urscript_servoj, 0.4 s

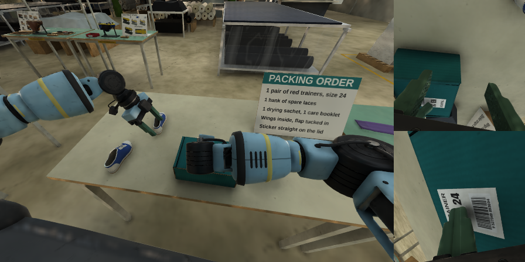R joints 103 7 -97 103 36 -91 10, 516 38 106, 67 -2 -74, -74 2 -67, 0. L joints 108 55 -86 91 106 -68 -60, 561 249 159, 12 -47 -88, 99 -1 13, 69. Torso joints 431. Base. Camera 181 15 544, 70 13 -71, 18 -98 0
servoj([1.8009, 0.1255, -1.7011, 1.7926, 0.6274, -1.5914, 0.1758]) # right
rq_move(255) # right
servoj([1.8920, 0.9533, -1.5025, 1.5943, 1.8534, -1.1795, -1.0401]) # left
rq_move(94) # left
set_torso([0.431])
set_base([0.000, 0.000, 0.0000])

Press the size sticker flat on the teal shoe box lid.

servoj([1.7981, 0.1257, -1.6930, 1.8736, 0.6308, -1.6620, 0.2171]) # right
servoj([1.8920, 0.9527, -1.5024, 1.5932, 1.8536, -1.1799, -1.0405]) # left
set_base([0.000, 0.000, 0.0004])
